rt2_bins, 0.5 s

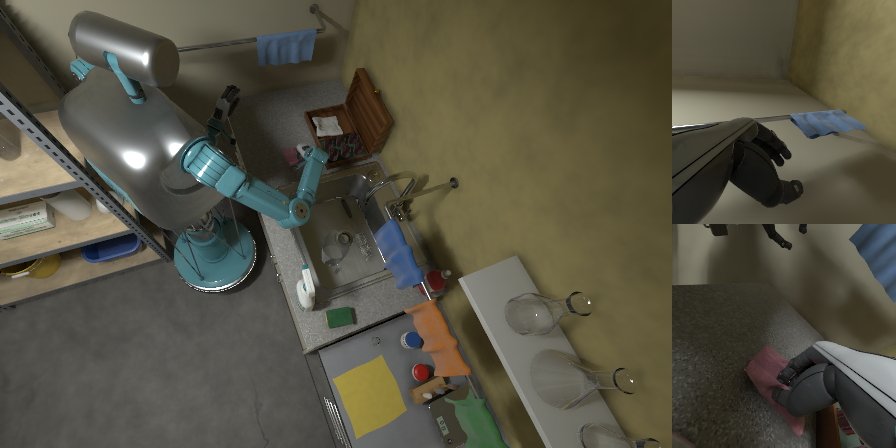R 453 -239 31, 3 5 -100, 53 84 6, 0, tips 18 45 121, 22 58 125, 4 55 124. L 427 101 190, 97 21 -11, -11 -2 -99, 33, tips 15 -23 124, 21 -71 125, 4 -71 125. Base. Camera -234 -733 1278, 40 14 -91, 61 -78 15

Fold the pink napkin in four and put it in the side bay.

0 130 130 138 134 126 128 255 128 128 128 128 128 128 128 128 128 128 128 128 128 128 128 168 128 128 128 128 128 128 128 128 128 128 128 128
